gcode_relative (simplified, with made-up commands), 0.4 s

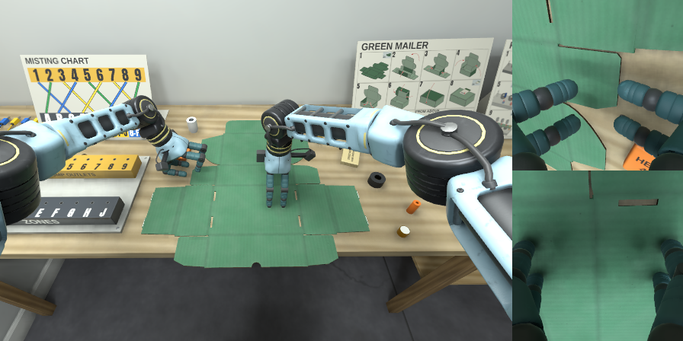R 568 -53 14, 1 1 -100, -100 0 -1, 112, tips 19 -67 131, 19 67 131, -19 67 131, -19 -66 131. L 610 176 22, 0 -44 -90, 0 90 -44, 30, tips 19 23 109, 19 -23 109, -19 -23 109, -19 23 109. Base. Head 0 48. Camera 130 1 561, 66 0 -75, 0 -100 0

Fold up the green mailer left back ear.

T1 G91 G1 X0.0 Y0.0 Z0.0 A0.0 B0.0 C0.0 S102.0
T1 M100 (index) 0.0 -1.2 1.1
T1 M100 (ring) 0.0 1.2 0.6
T2 G91 G1 X-2.6 Y-11.6 Z-12.9 A0.0 B0.0 C0.0 S29.9
